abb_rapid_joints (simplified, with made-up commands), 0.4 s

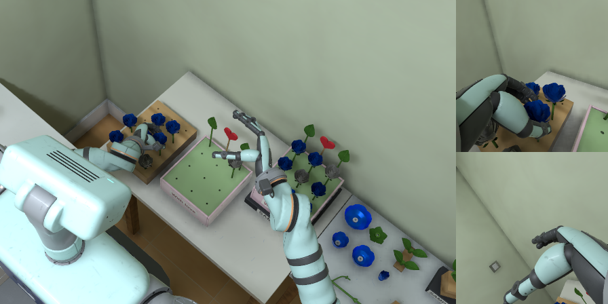R joints 42 59 -15 130 -99 40 -110, 371 -67 591, -24 96 -10, 96 26 12, 81, tips 13 -10 103, 18 89 104, 3 90 105. L joints 9 31 -36 111 7 -87 147, 460 206 140, 56 -33 -75, -51 -86 0, 38, tips 13 -11 105, 18 -63 106, 3 -61 106. Torso joints 381. Base. Camera -125 -348 1537, 43 23 -87, 63 -77 10
T_ROB_R: MoveAbsJ [42.0,58.9,-14.5,130.2,-98.6,39.5,-109.7], v10, fine, tool0;
T_ROB_R: g_MoveTo 80.6;
T_ROB_R: Set_thumb [12.6,-10.3,103.3];
T_ROB_R: Set_index [17.8,89.0,104.3];
T_ROB_R: Set_middle [3.4,89.6,105.3];
T_ROB_L: MoveAbsJ [9.5,30.5,-36.1,110.7,7.2,-86.8,147.3], v10, fine, tool0;
T_ROB_L: g_MoveTo 38.0;
T_ROB_L: Set_thumb [12.5,-11.0,104.7];
T_ROB_L: Set_index [18.2,-62.6,106.0];
T_ROB_L: Set_middle [3.2,-60.8,105.6];
Set_torso [380.6];
Set_base [0.0,0.0,0.0];

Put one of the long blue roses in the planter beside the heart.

T_ROB_L: MoveAbsJ [9.5,30.4,-35.2,112.1,8.4,-88.3,146.5], v30, fine, tool0;
T_ROB_L: g_MoveTo 21.3;
T_ROB_L: Set_thumb [13.5,-16.7,103.6];
T_ROB_L: Set_index [18.0,-61.6,105.4];
T_ROB_L: Set_middle [3.2,-59.8,104.6];
Set_base [0.1,0.2,0.0];
